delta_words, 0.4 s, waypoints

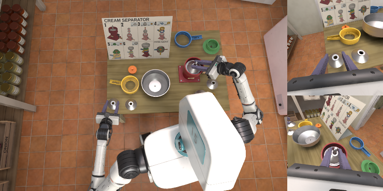R 302 1071 439, -59 70 40, 57 0 82, 27. L -199 1197 230, 6 64 77, 100 0 -8, 56. Base. Camera 1979, 0 97 23, 100 0 0

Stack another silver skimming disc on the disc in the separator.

R down 4 tipaway 0 open 24 L down 4 away 2 tipaway 0 close 37 B500500500
